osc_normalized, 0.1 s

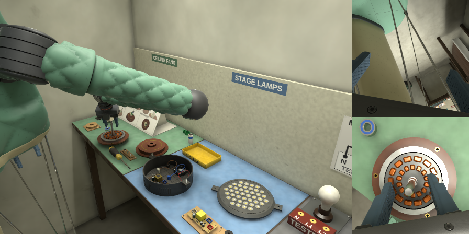R 580 26 102, 30 16 -94, 47 -89 0, 48. L 244 278 -8, -16 -65 -74, 51 -70 50, 110. Base. Camera -295 -895 679, 79 46 -41, 50 -87 -2

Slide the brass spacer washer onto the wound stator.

[0.000, -0.004, 0.076, 0.000, 0.000, 0.000, 0.09, 0.000, 0.000, 0.000, 0.000, 0.000, 0.000, -1.00, 0.000, 0.000, 0.000]
